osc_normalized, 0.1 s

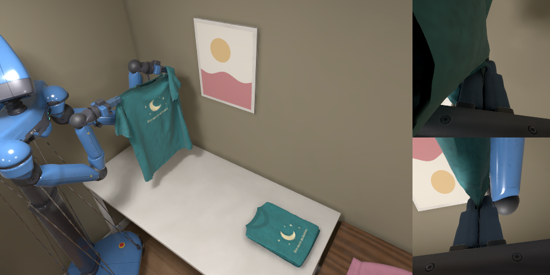R 402 192 1552, 64 76 -3, -76 64 1, 6. L 649 482 1547, 73 53 -43, -62 77 -11, 7. Base. Camera 862 -1052 2286, -2 77 -64, 100 -4 -8

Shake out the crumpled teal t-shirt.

[-0.008, -0.010, -0.072, -0.035, 0.051, -0.003, 1.00, -0.009, -0.011, -0.073, -0.076, 0.002, 0.039, 0.99, 0.000, 0.000, 0.000]
